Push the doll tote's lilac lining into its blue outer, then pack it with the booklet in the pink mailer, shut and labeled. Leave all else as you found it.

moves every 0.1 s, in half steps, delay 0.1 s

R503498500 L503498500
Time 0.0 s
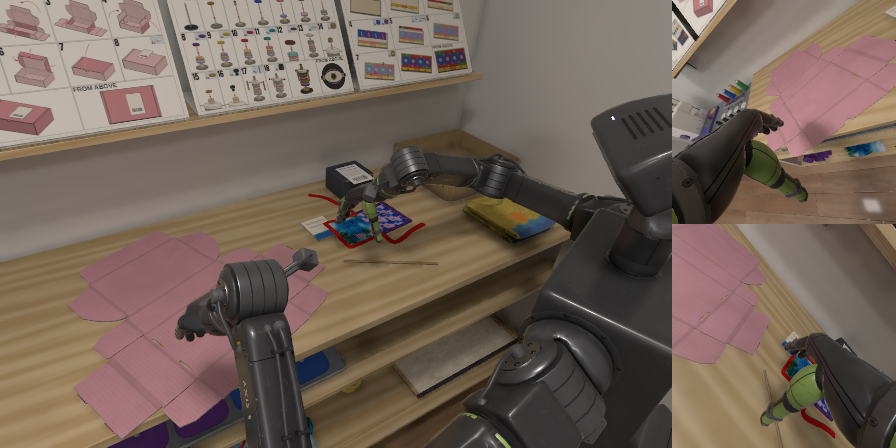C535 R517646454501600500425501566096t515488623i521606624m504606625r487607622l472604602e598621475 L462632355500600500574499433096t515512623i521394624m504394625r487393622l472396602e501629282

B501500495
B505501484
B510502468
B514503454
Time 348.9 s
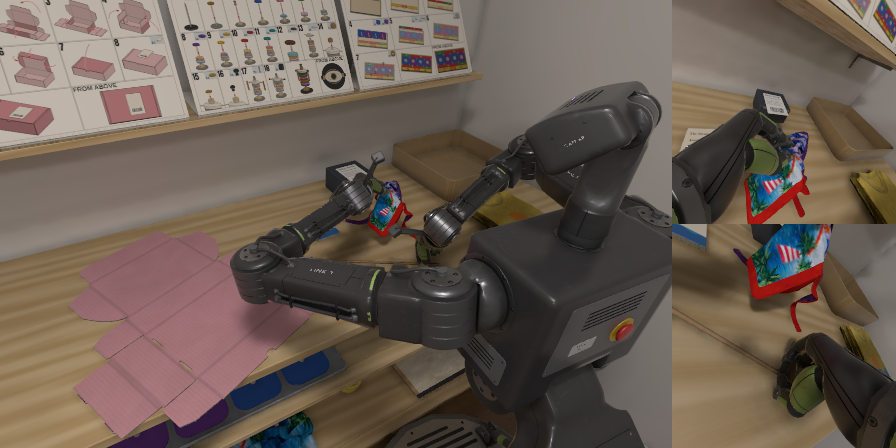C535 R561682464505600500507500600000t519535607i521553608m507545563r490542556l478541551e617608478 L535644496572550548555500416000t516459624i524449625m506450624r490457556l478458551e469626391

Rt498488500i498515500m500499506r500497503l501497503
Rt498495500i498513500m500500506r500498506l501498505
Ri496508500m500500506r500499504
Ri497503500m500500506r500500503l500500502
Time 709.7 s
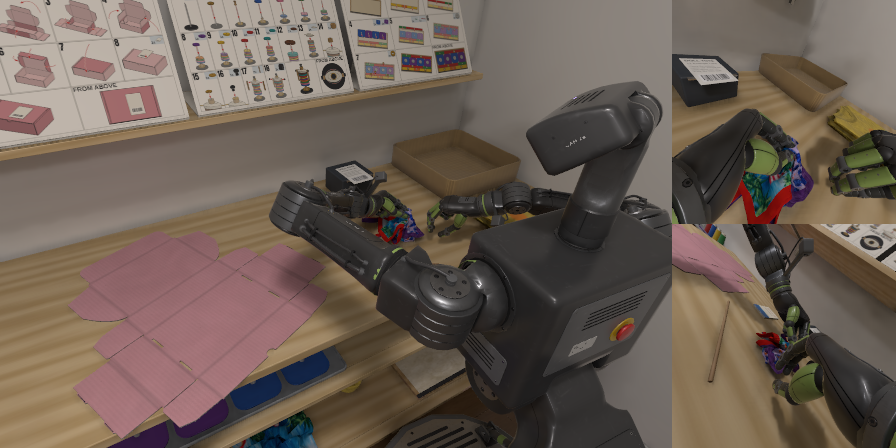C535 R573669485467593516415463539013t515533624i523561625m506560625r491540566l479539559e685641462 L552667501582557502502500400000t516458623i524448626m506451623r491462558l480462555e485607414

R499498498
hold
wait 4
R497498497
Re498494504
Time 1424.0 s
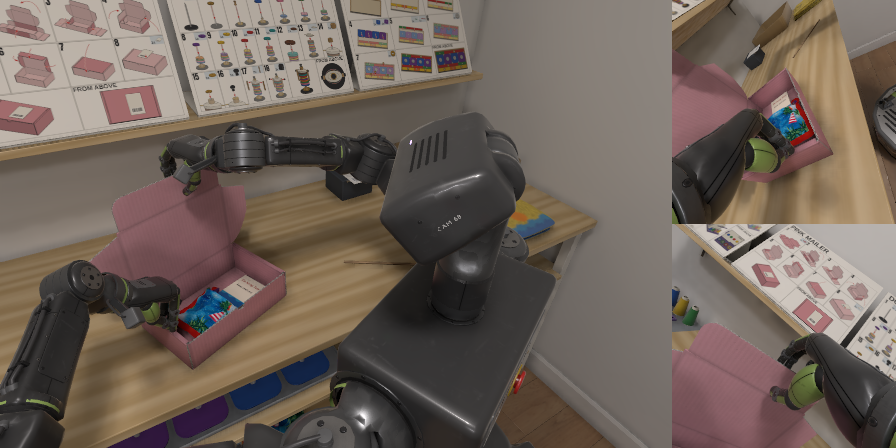C535 R423607436460587530431450553034t515522625i523572625m507571625r490540566l478539560e521599451 L424659388504600507447508416000t513451621i521453625m504450623r488451621l472449609e423620294

Ri500496501 Li498520488r500499500l500499500
Rt500507500i500495500m500494500 Li497524487r500503500l500504500
Rt500506500i500493500m500494500 Lt508468479
Rt500505500i500493500m500494500
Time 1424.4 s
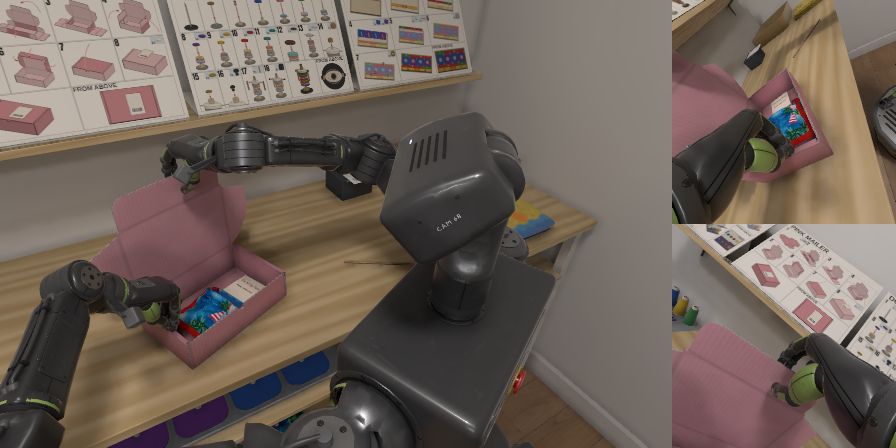C535 R423607436460587530431450553023t515529625i523568626m507566626r490540566l478539560e521599451 L424659388504600507447508416000t513451621i521453624m504450623r488451622l472448609e423620294

Rt500505500i500493500m500494500
Rt500506499i500493499m500494499
Rt500506499i500493499m500494499
Rt500505500i500494500m500494500
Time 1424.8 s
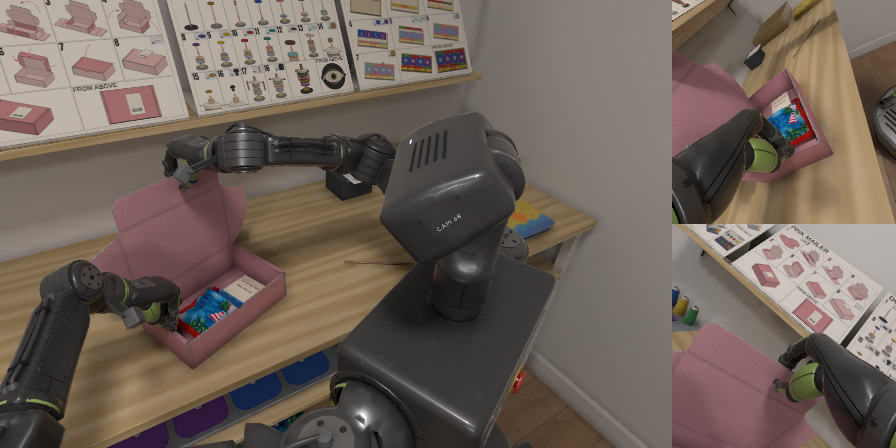C535 R423607436460587530431450553009t515535625i524559626m507559626r490540566l478539560e521599451 L424659388504600507447508416000t513451621i521454624m504450623r488453622l473451609e423620294

Ri500495500m500495500
Rt500503499i499498499m499499499r500500499
Rt501512495i498494497m499496497r500500497l501500498
Rt502520491i498491495m499493495
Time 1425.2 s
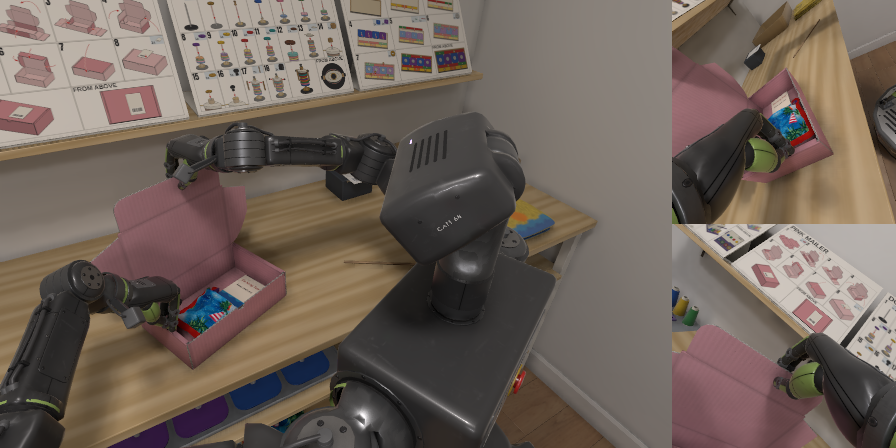C535 R423607436460587530431450553002t515538625i524555626m506555625r490540566l478539560e521599451 L424659388504600507447508416000t513451621i521454624m504450623r488453622l473451609e423620294

Rt502521491i498490496m499491495r500500497l501500497
Ri498489496m499490495r500500497
Rr500500497l501500497
Rr500500497
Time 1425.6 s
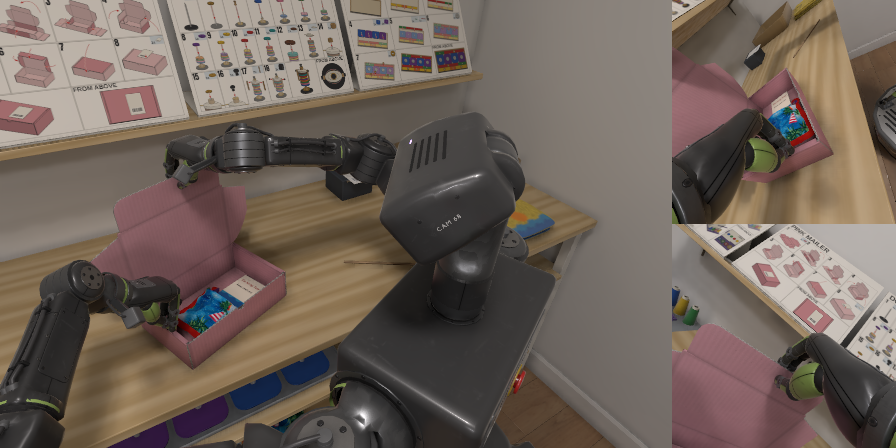C535 R423607436460587530431450553000t515540624i524554625m505554625r490540562l479539556e521599451 L424659388504600507447508416000t513451621i521454624m504450623r488453622l473451609e423620294

Rr500500497l500500498
Rl500500498
Rr500501497l500500498
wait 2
Rr499501499l500501499
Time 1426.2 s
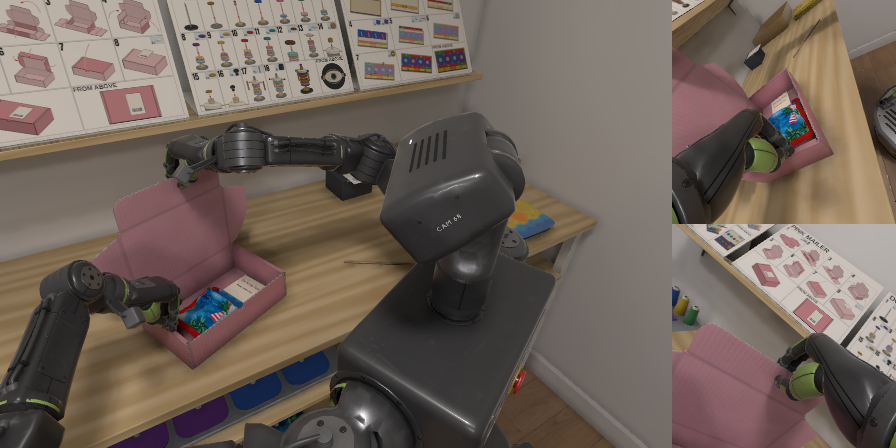C535 R423607436460587530431450553000t515540624i524553625m505554625r490541557l479540552e521599451 L424659388504600507447508416000t513451621i521454624m504450623r488453622l473451609e423620294

hold
hold
Rr500502499l500501499
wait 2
R506500500504500505500t503526488i497487494m500488494l500501500
R507500499508500509500t503527486i496486493m500488493
R510504497513500515500t503528486i496485493m500487493
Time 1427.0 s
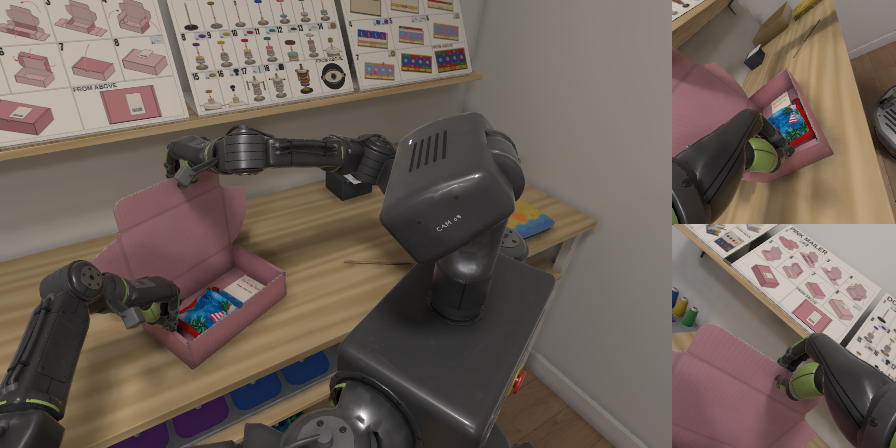C535 R424607436458585532432448552000t515540624i524553625m506553625r490543556l478542551e521599451 L424659388504600507447508416000t513451621i521454624m504450623r488453622l473451609e423620294

R512506495516500523500e512514511
R512508495519500526500e513518512
R512510493520500527500e513522512
R512514493520498527500
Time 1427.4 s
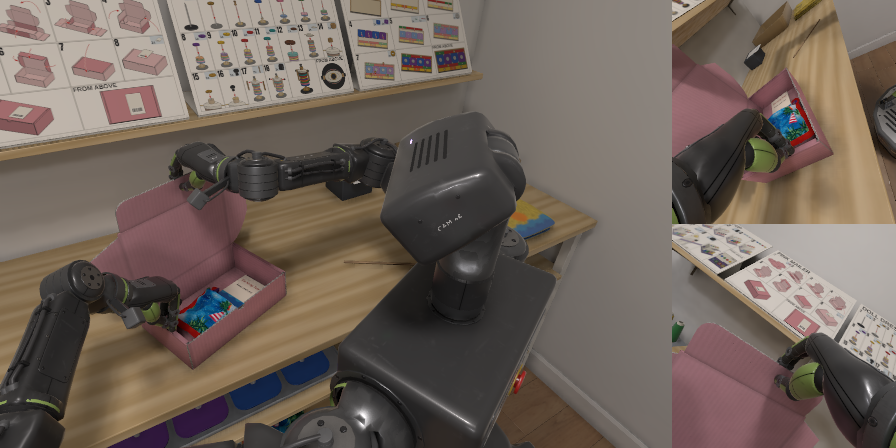C535 R425607435443570543444429543000t516540623i524554625m509554625r490543556l478542551e524603454 L424659388504600507447508416000t513451621i521454624m504450623r488453622l473451609e423620294

R510518494522496529500
R509522495520496527500
R509526495520494527500t502526487i495483492
R507532496520492527500
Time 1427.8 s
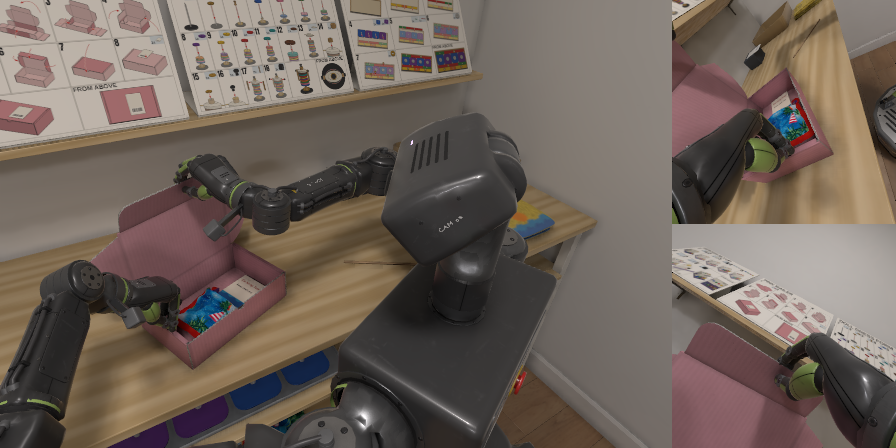C535 R427609434431552550458415531000t516541623i524555625m509554625r490543556l478542551e526608456 L424659388504600507447508416000t513451621i521454624m504450623r488453622l473451609e423620294

R507536499519492526500e512538508 Le502504499
R505540503518494524500t504524489i500482493m496485492e508534504
R504540505515494524500 Le500498497
R503536503513494518500
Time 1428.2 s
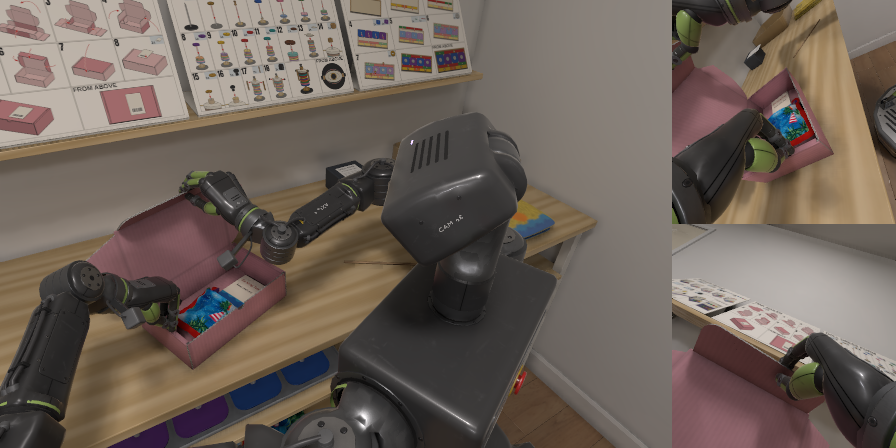C535 R428613433420529552476404516000t516543623i525555625m509554625r490543556l478542551e528615457 L424659388504600507447508416000t513451621i521454624m504450623r488453622l473451609e423621294

R500526500509494511500
hold
hold
R497508500t501526487i492486493m496487492
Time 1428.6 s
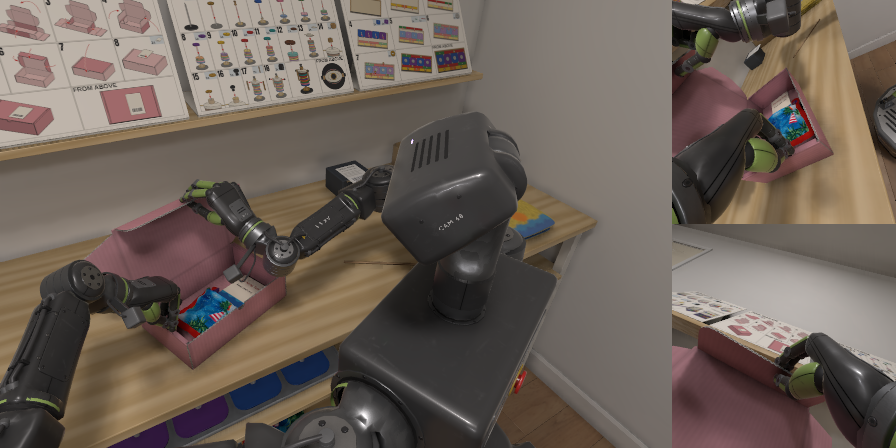C535 R429616433416520551483402511000t518541623i528553625m509553625r490543556l478542551e530620458 L424659388504600507447508416000t513451621i521454624m504450623r488453622l473451609e423620294

hold
R497510500500500500500
R497514503503498503500
R495522504505496506500
R492532506507494512500
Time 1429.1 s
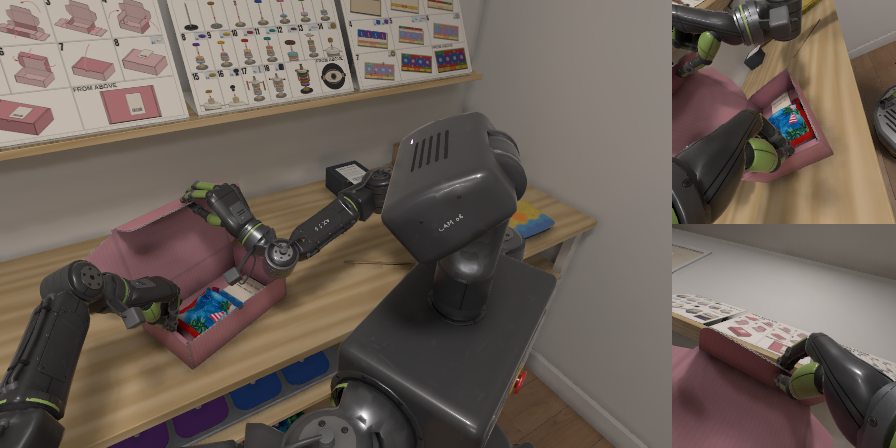C535 R428617433415517550486401509000t517542623i526554625m509554625r490543556l478542551e529621457 L424659388504600507447508416000t513451621i521454624m504450623r488453622l473451609e423620294

R489542509510492518500
R488546510511492519500
R486544512511492519500
R489538509509494516500
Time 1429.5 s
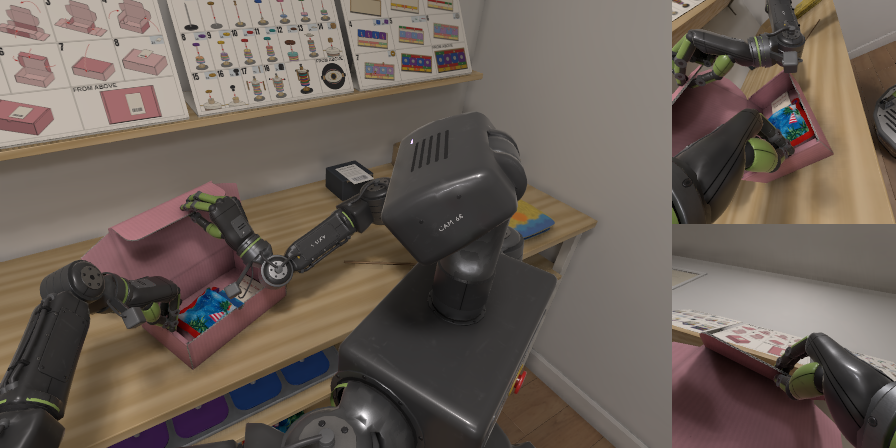C535 R426624435411498546502400500000t517541623i525553625m509554624r490543556l478542551e528629455 L424659388504600507447508416000t513451621i521454624m504450623r488453622l473451609e423620294

R492528506505496509500
R495520504
hold
hold
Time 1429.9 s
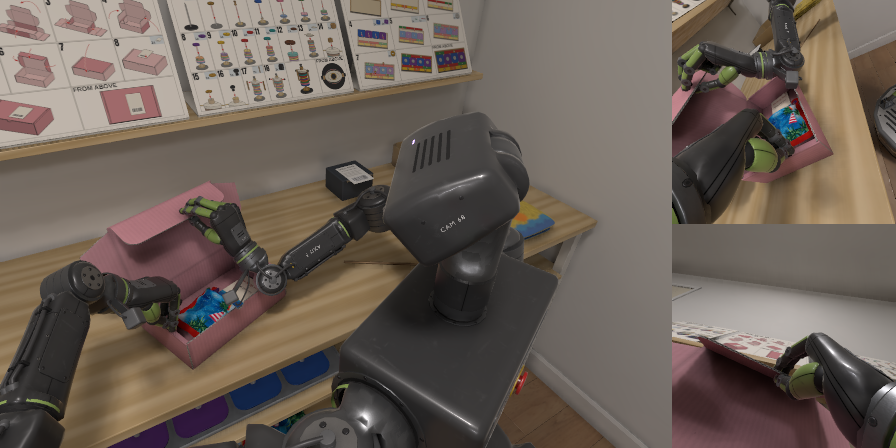C535 R425625435411491544509400497000t516541623i525553625m509554624r490543556l478542551e527631454 L424659388503600507447508416000t513451621i521454624m504450623r488453622l473451609e423620294

Lm501511495
hold
Rt504526487m496485492
hold
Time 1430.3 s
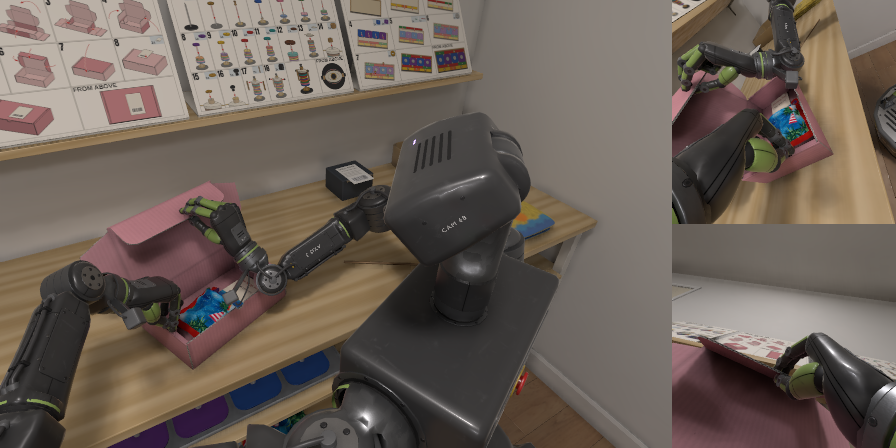C535 R425625435411491544509400497000t516541623i525553625m509554624r490543556l478542551e527631454 L424659388503600507447508416000t514451621i521454624m506449624r488453622l473451609e423620294

hold
Lt506468479i497521488m498510495
R497522505499500496500 Lt504475485i498517491m498508497
Lt503483490i499512494m498505499
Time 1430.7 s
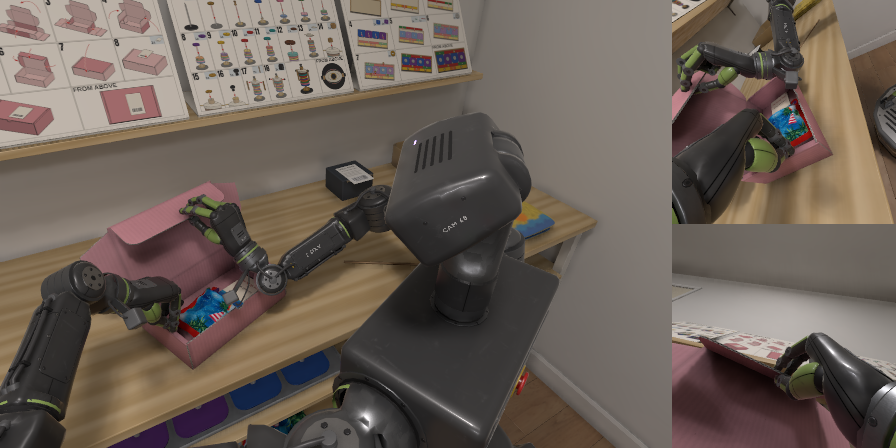C535 R425625435411491544509400497000t516541623i525553625m504554624r490543556l478542551e527631454 L425659388503600507447508416000t513450621i521454624m504450624r488453622l473451609e423620294

Lt502492495i501505498m500502501r500496500l500498500
Lt502499498i504500500m500500502l500496500
Rt504525488m501486493 Lt502505500i505495502m500498502
R498520507496502493500t502512495i497493497m501493497e503496503 Lm499497503
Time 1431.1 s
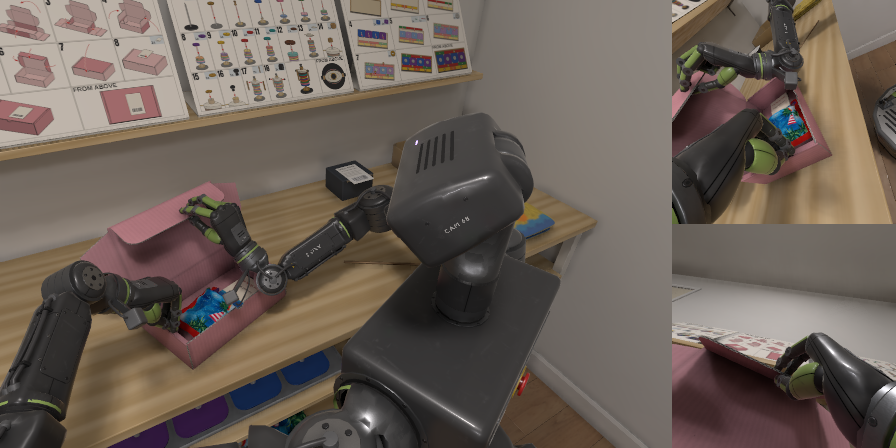C535 R425624435411491544509400497000t515541623i525553625m503554624r490543556l478542551e527631454 L425659388503600507447508416000t513453620i523454624m503450624r488449621l473448609e423620294

R500514506495502488500t500499500i500501500m501500500
R504496499493504485500t500498500i501502500m501502500 Li501497501m499496503
R512478493489504481500t500496500i501504500m499503500
R517468489487506475500t500488500i501512500m499511500r500499502l500499502
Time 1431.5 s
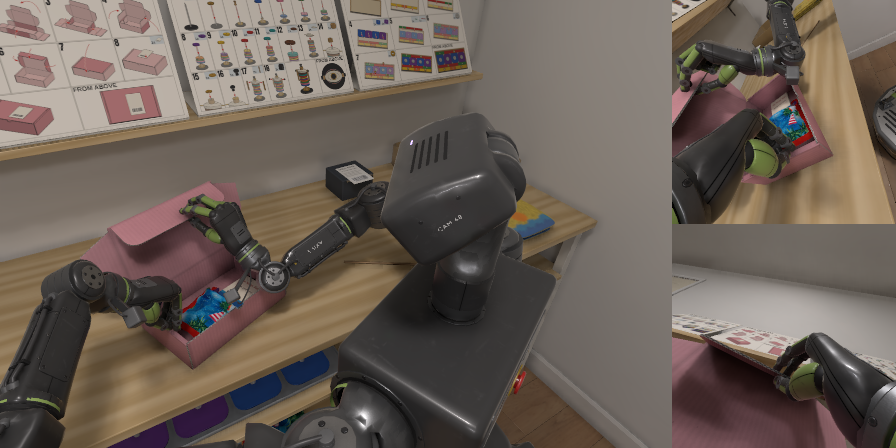C535 R426625435411500546500400500003t516539624i526556625m504557625r490543556l478542551e528629455 L424659388504600507447508416000t514456620i524450626m503452623r488449622l473447609e423620294

R515466487485506473500t500479500i500521499m500521499r500499504 Lm499494504
R511466488484506472500t499482501i497523499m501524499r500497505l501498505e505462509
R511466491483506470500i497514499m503511500r500498506l501499503e500452506 Lt498502500
R511466491483506470500i498502501m502500501r500500504l501498503 Li500501500
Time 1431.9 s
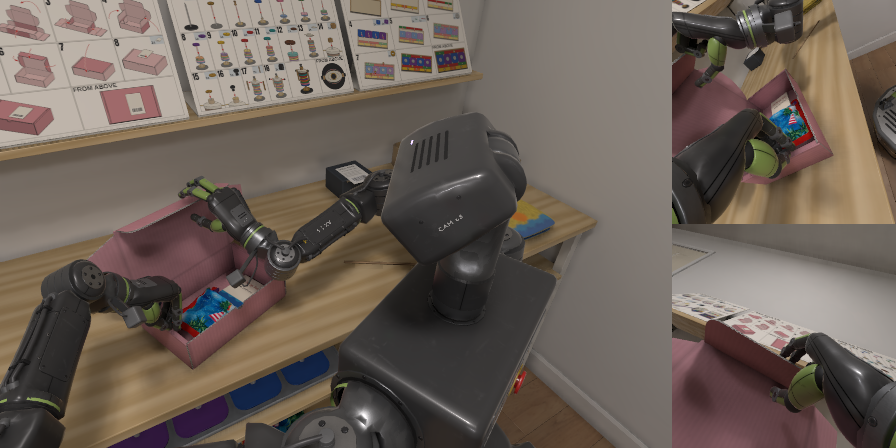C535 R429618433416524549480403513046t515519624i524579624m504580624r490541561l478540555e530623458 L424659388504600507447508416000t514456620i524449626m503452623r488449622l473447609e423620294

R514468488484504472500t500499500i500496501r500501503l501499503 Lm498494504
R521470482488502479500r500500502 Lt499501500
R529470478493502485500m501499500r500500502l500500502 Li499501500
R530472477494502490500
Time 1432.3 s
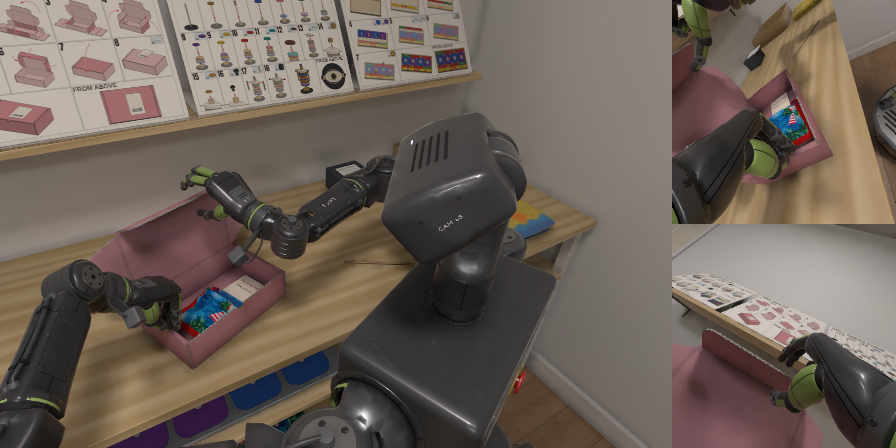C535 R433613429424544547463410523045t515517624i524577625m506577625r490541565l479539558e530614458 L424659388504600507447508416000t514457620i524450626m503452623r488449622l473447609e422620294

R532472476494500492500r500500501l500500501e497476497
R527478480496500495500e502478499
R520484486499500498500
R511494491500500497500
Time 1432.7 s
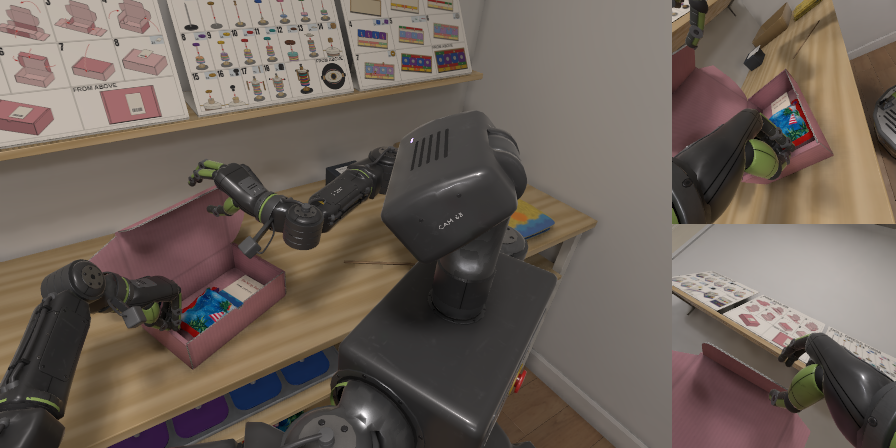C535 R439608425426549546459413526045t515517624i524577625m507577625r490541566l479539559e530609458 L424659389504600507447508416000t514457620i524450626m503452623r488449622l473447609e423620294

Li499502500
hold
R501500502
hold
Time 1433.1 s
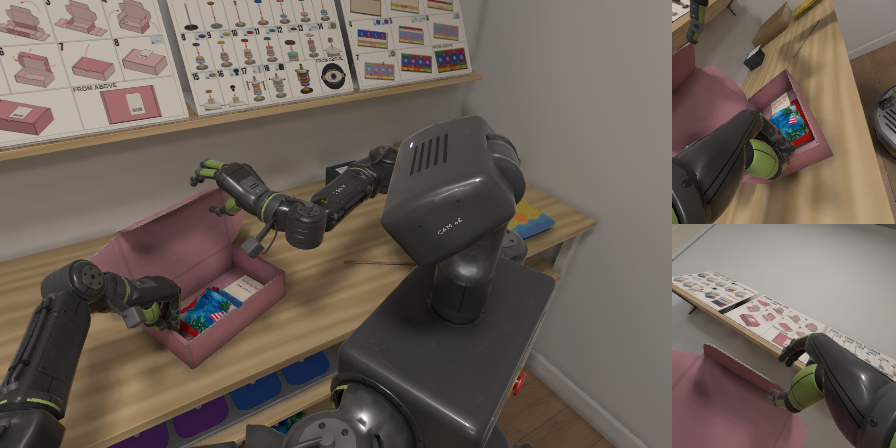C535 R440607424426549546458413526045t515517624i524577625m507577625r490541566l479539559e530608458 L424659388504600507447508416000t513457620i523451625m503452624r488449622l473447609e422620294

R509500508497500500500 L500508497t499500500m499494503
R520500517496498501500 L500500497
R538500536491494502500 L497488497500498500500m499495503
R559500555488492505500e602508540 L497474497503494500500
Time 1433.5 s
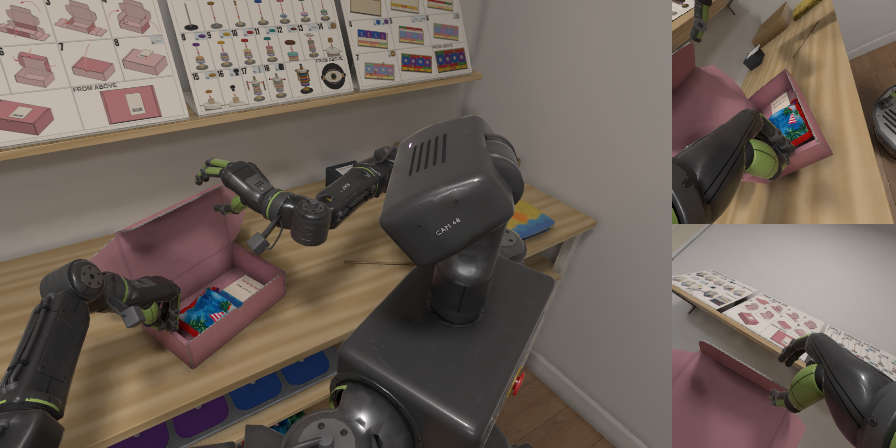C535 R444607428425551543458414529045t515517624i524577625m507577625r490541566l479539559e538610462 L423658388504600507447508416000t512458620i523452625m502447626r488449622l473447609e422620294

R572502570484490506500e633512540 L496464495506488500500m500500501
R573506577481488505500e651514530 L489462491510480499500t502483493i499509496m501505497
R560516583479484502500 L484468487512474498500t504469484i498517492m502510494
R546524592477482501500 L477470485514468498500t504474486i497514493
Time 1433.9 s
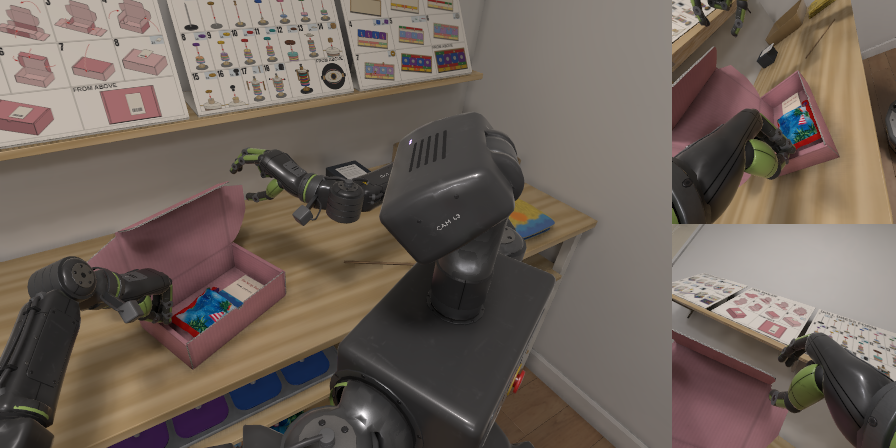C535 R457609442421553531458416535045t515517624i524577625m507577625r490541566l479539559e560612467 L422652387503599512457512411000t512453619i523455624m502448626r488449622l473447609e423618290

R534530597474480501500 L476472484516466497500t503487493i499507497m502507497
R528534599473478502500 L476472484517466499500t503495497i504503498m502506497
R526532593476480502500 L477472482516466500500t502504501i503498501m502504499
R523528580479484502500 L479474484514466498500t499508502i500494502m501503499
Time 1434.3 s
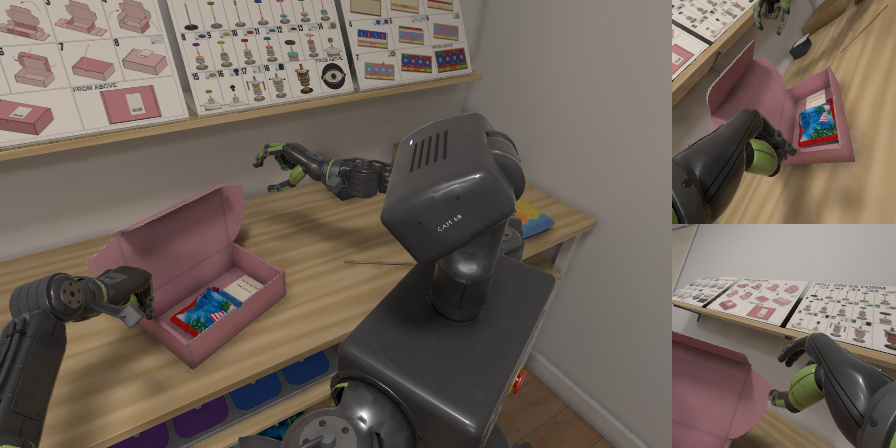C535 R465617465417556506452425545045t515517624i524577625m507577625r490541566l479539559e591616464 L415645384499597525484525404000t512451618i523457623m502446626r488449622l473447609e426617277

R515518555483488501500 L477472485516466497500
R509510529490492501500 L479472484517466499500i501496501m501502499
R503502510 L477472482516466500500
L477472482516466500500
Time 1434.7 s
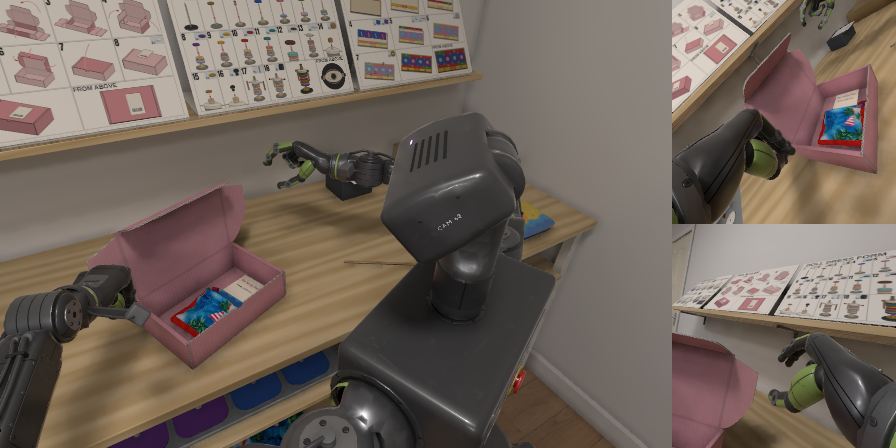C535 R467621473417555496450429549045t515517624i524577625m507577625r490541566l479539559e595616463 L410639381492593535509536407000t511454619i522456623m503447626r488449622l473447609e429615268

R502498499 L479472484516468500500e512486471
L480476485514468498500e513490476
L485480489512474498500
L489486493509482498500
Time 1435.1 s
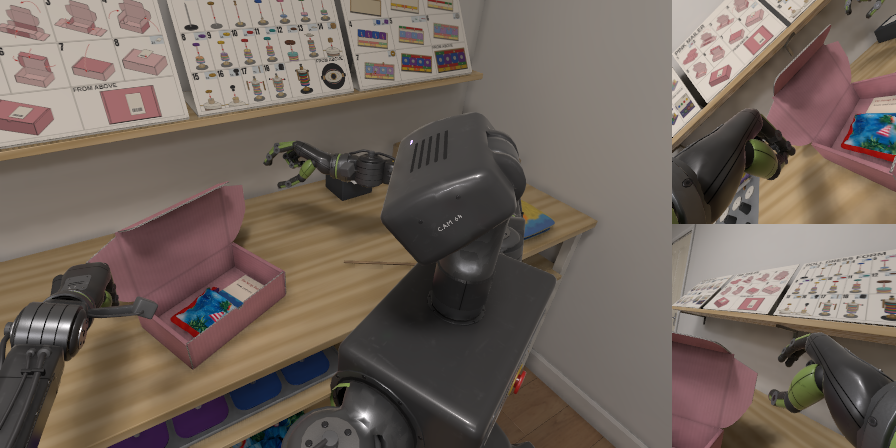C535 R467620473417555496450429549045t515517624i524577625m507577625r490541566l479539559e595616463 L405634379484589542529545415000t511455619i522456623m503447626r488449622l473447609e431614264

L493490495506490500500m500502499
L497494497503496500500t500503501
Li502495502
Lm501502499
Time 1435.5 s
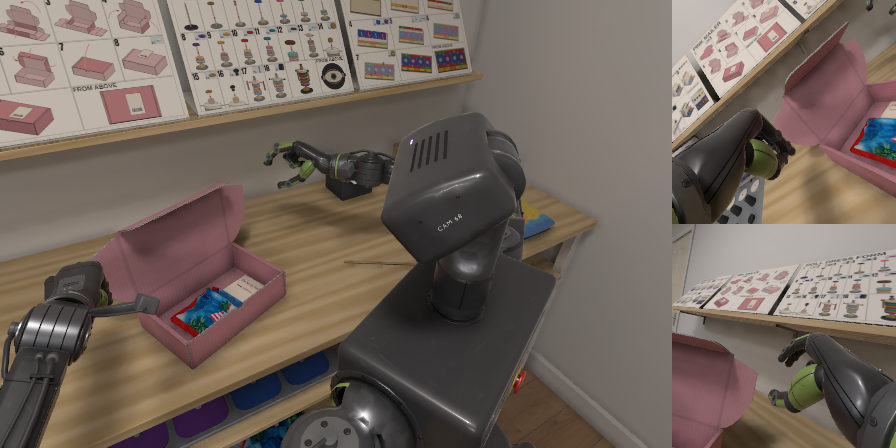C535 R467621473417556496450429549045t515517624i524577625m507577625r490541566l479539559e595616463 L404633378482588544534548419000t511455619i523456624m503448626r488449622l473447609e432614263

hold
hold
R500498497 L502500499t499502501i499500500
R499498496 L500500497
L500500497i498501500
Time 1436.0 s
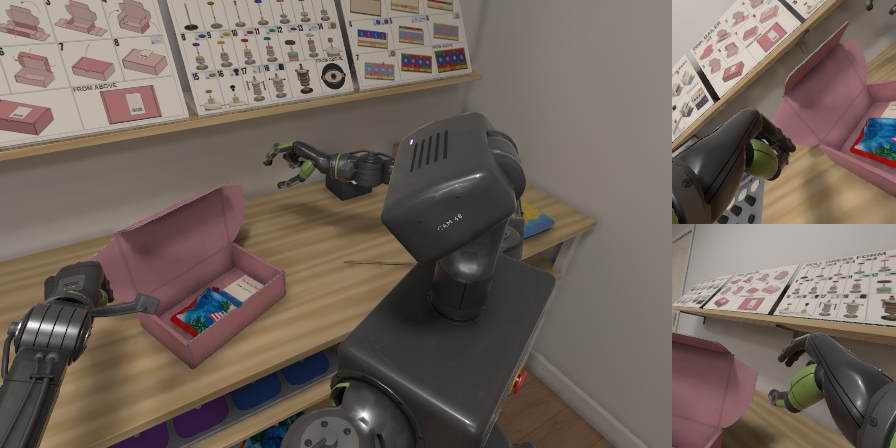C535 R467621473417556496450429549045t515517624i524577625m507577625r490541566l479539559e595616463 L404633378482588544534547419000t512456619i524451625m504448626r488449622l473447609e432614263

hold
hold
hold
B498500500
Lt499509502i500499501 B489500500
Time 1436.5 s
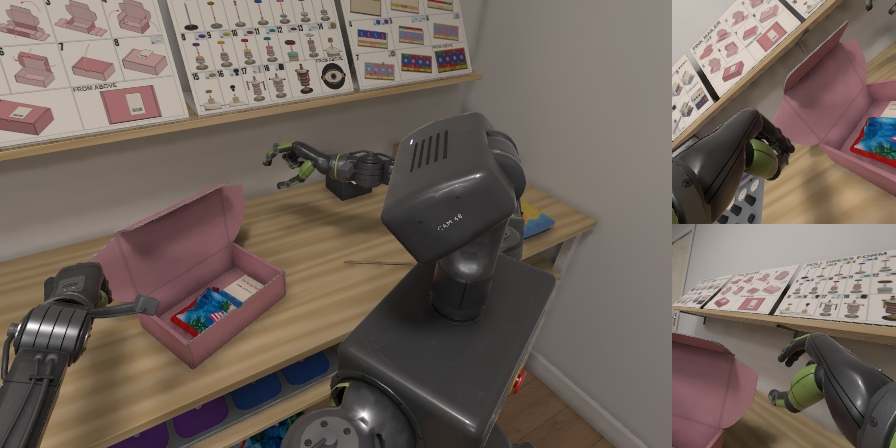C535 R466621473417556496450429549045t515517624i524577625m507577625r490541566l479539559e594616463 L404633378482588544534547419000t511456619i522451625m504449626r488449622l473447609e432614263

B474500499
B460500499
Lt500504501 B452500499
Lt501502501i499499500 B453500499
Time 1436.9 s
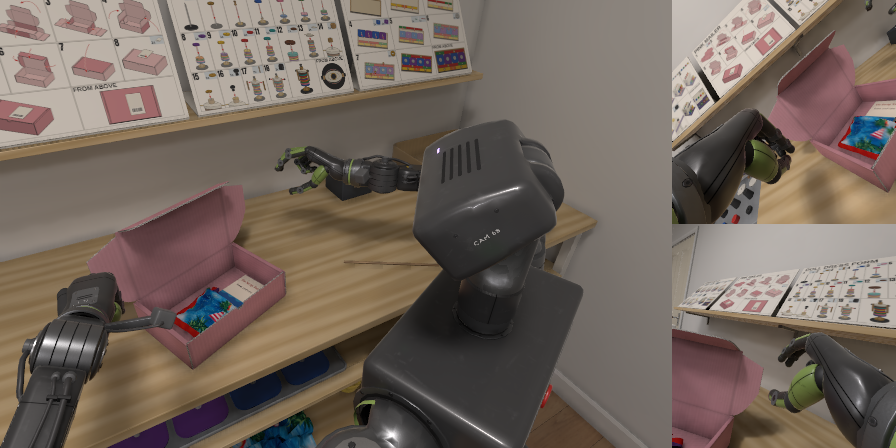C535 R477621465417556496450429549045t515517624i524577625m507577625r490541566l479539559e603616457 L414633370482588544534547419000t510465621i522452625m504449625r488449622l473447609e440614256

Lt502505501 B462500499
Lt504487496i499507497m500504498 B476500500
Lt505471487i499514493m501509495
Lt506463480i498517490m501511494
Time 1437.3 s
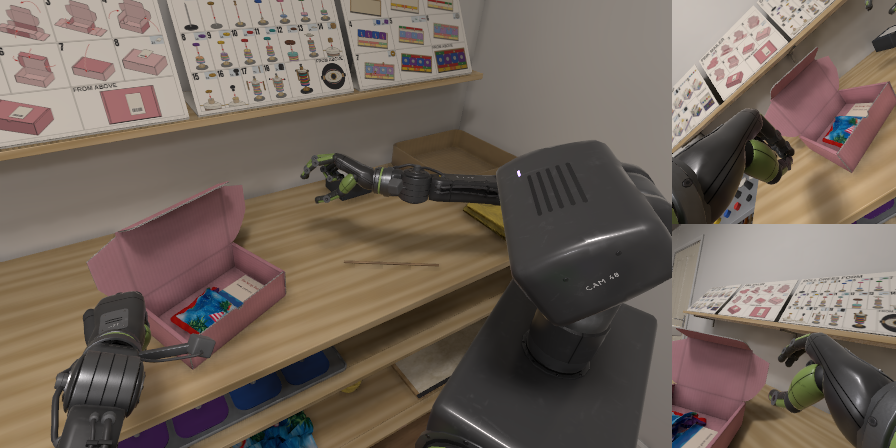C535 R490620456417555496450428549045t515517624i524577625m507577625r490541566l479539559e616616446 L427633361481588544534548419000t512461620i520456623m504452624r488449622l473447609e453614247

Lt506473486i499513492m500507496
Lt505483492i500509495m500506497
Lt504492496i501504498m500503498
Lt503500500i502500500m501501500
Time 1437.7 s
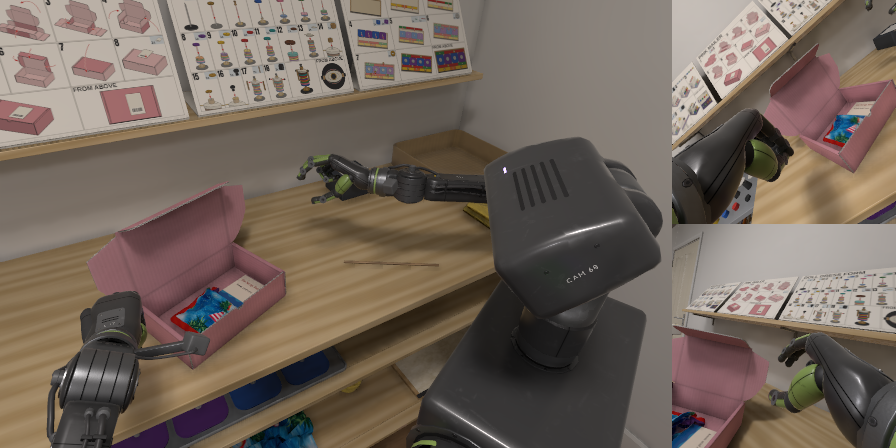C535 R488621457417556496450429549045t515517624i524577625m507577625r490541566l479539559e616616447 L425633362482588544534547419000t511458619i520455623m503451624r488449622l473447609e453614247

Lt502508502i502496502m500499501
Lt501508502
hold
Lt501491497i499506497m501503498
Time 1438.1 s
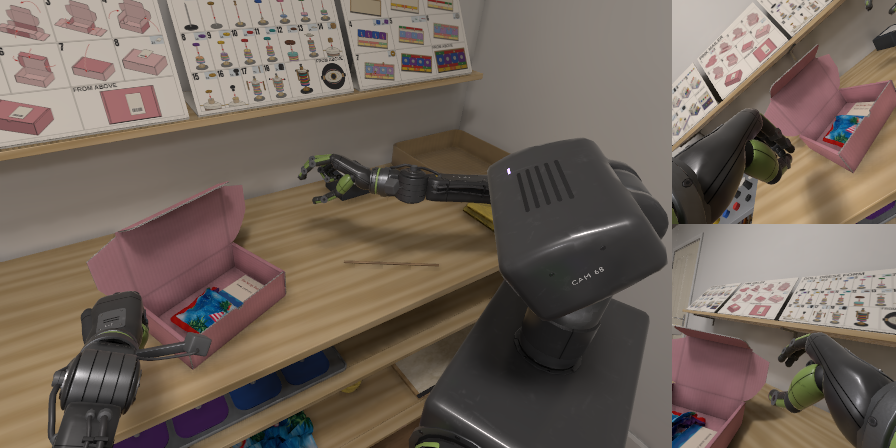C535 R488621457417556496450429549045t515517624i524577625m507577625r490541566l479539559e616616447 L425633362482588544534547419000t513465621i522451625m503450625r488449622l473447609e453614247

Lt502487496m501504498
Lt502495500i501494502m500496501r500502498
Lt500522506i504470506m499477505r502512487l504506495
Lt497542505i502451502m499457504r503517466l509516480
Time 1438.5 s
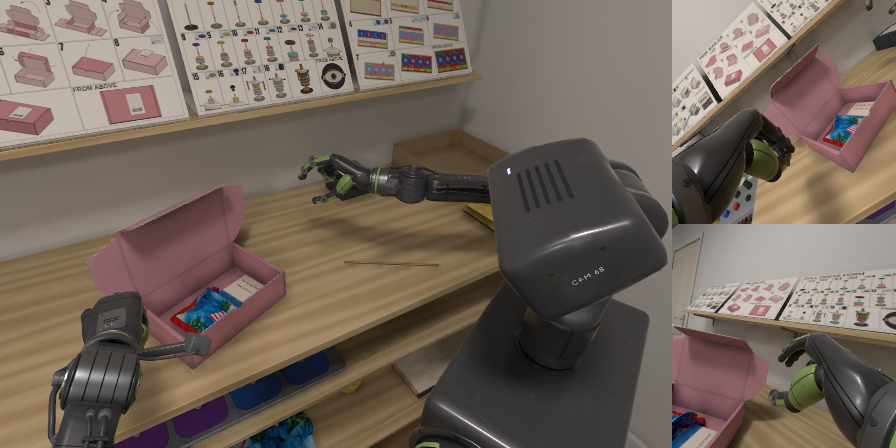C535 R488621457417556496450429549045t515517624i524577625m507577625r490541566l479539559e616616447 L425633362482588544534547419005t514464622i524443628m504444627r489454617l474449608e453614247

Lt500548501i502454498m502457501r502510457l507515462
Lt502531497i499473496m503466496r500497463l502506461
Lt503516496i499487496l499498473
Lt501505498r500497493l499497490
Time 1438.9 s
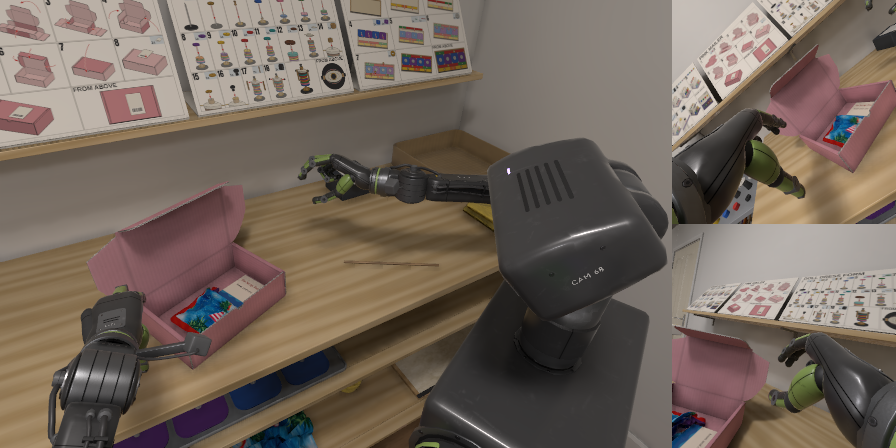C535 R488621457417556496450429549045t515517624i524577625m507577625r490541566l479539559e616616447 L425633362482588544534547419096t514511623i524397625m506396626r490461569l479462563e453614247

Lt501501500r500499497l500499497
R500498500t500502500i500499500m500499500 L499498498502498499500t501487502i500507500m500509500l500499498
R497500503494502500500t501510499i499495500m500495499r500500499l500500499 L494498502503496495500t501483502i500509500m500512500
R490504506489504499500t500504500i500498500m500498500r500499500l501500500 L487498506507492489500i500509500m500511500l500500499
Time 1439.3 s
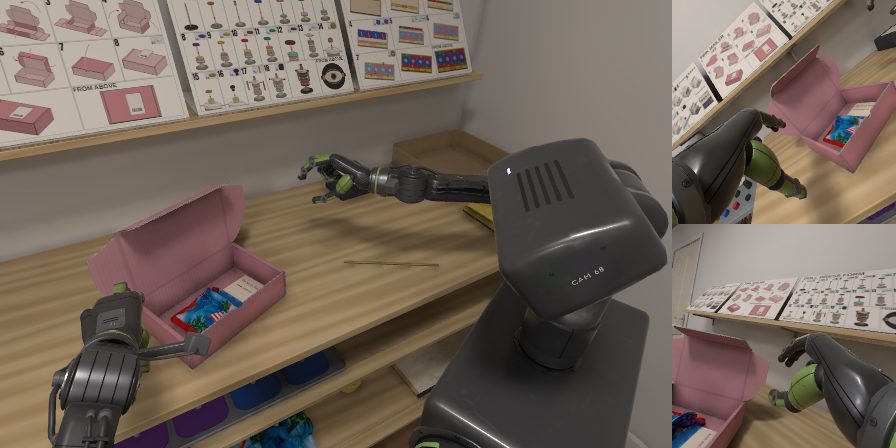C535 R488621457417556496450429549043t515518624i524576625m507576625r490541566l479539559e616616447 L425633362482588544535548419088t515505625i524403626m506400626r490460566l479461560e453614247

R482508510483504499500t500499500l500500501 L478500511511488483500t500490500i500509500m500512500
R478510514480506498500l500500501 L471502512515484477500t499489500i500510500m500512500
R474510516477508498500 L468500514517482473500t500488500i500509500m500512500
R474512519475508498500r500501500 L466500516517480473500t500490500i500509500m500512500
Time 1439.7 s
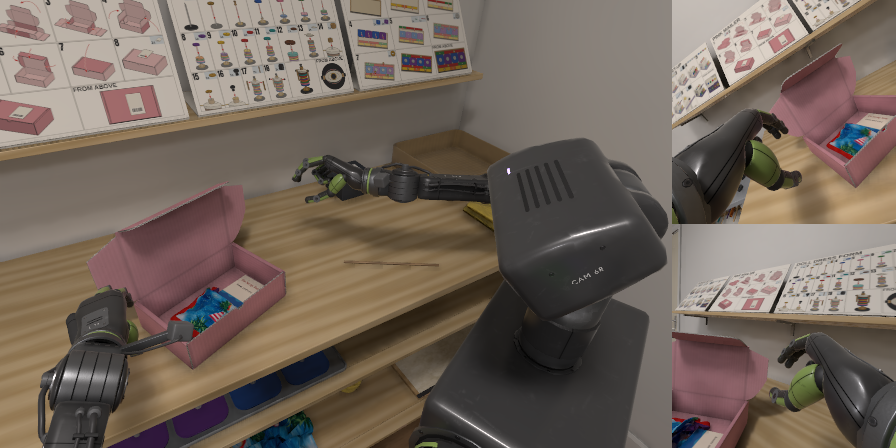C535 R484623460417556492451437560040t515519624i524574625m507575625r490540566l479539560e612616448 L420633365490586551550548428058t515489625i524415626m506415626r490460566l479461559e452615249

R474512516475508498500 L466500516518480475500t500498500i500509500m500505500
R474512516475508498500 L468500514518480475500t500498500i500505500m500505500
R476510518475508498500 L468500514517480473500t500499499i500502499
R476510518476508499500 L468500514517480473500t501489498i500506499m500507499r500500499l500500499
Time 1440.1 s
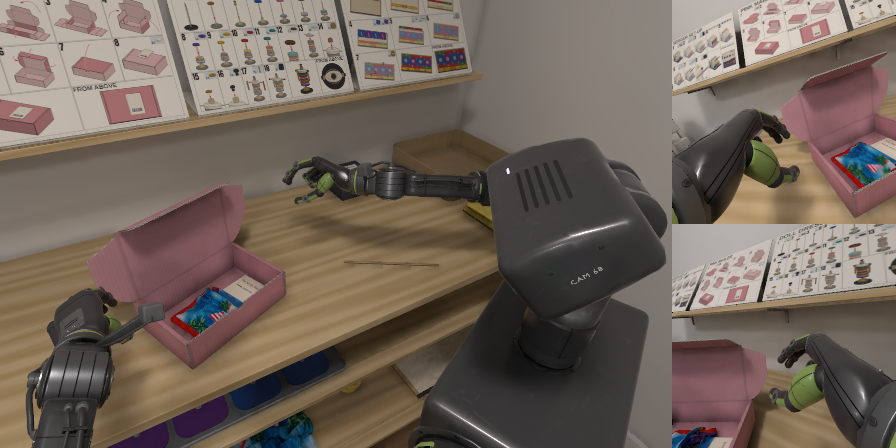C535 R478626463418555485454451574040t515519624i524574625m507575625r490540566l479539560e605617450 L412634369499580561569544443044t515483625i524424626m506424626r490460566l479461559e450618252

R474512516476508499500 L468502514517480473500t500498499i500503499m500501499r500500501l501500500
R474512516475508498500 L466500516518480475500t500501500i500500501m500499500r500500501
R474512516475508498500 L466502516517480473500i500498501l500500501
R474512516476508497500e471490503 L468502514517480473500i500499500
